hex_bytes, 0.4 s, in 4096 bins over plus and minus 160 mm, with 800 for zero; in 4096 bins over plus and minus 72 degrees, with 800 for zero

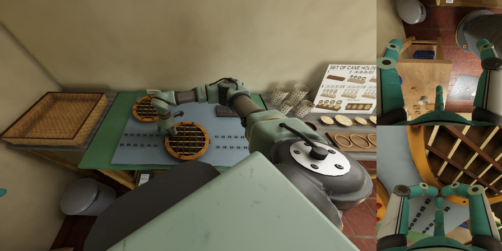R -112 599 403, 0 100 0, -2 0 -100, 7, tips 0 -11 132, 10 6 132, -11 6 132. L -515 328 10, 0 100 0, 86 0 51, 142, tips 0 82 147, 71 -41 147, -71 -41 147. Base. Head -30 53. Camera 645, 0 80 61, 100 0 0

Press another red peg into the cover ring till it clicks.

7FF7FF855800800800FFF8008008008008008008008008007FC7FE7FF800800800000800800800800800800800800800800800800800800
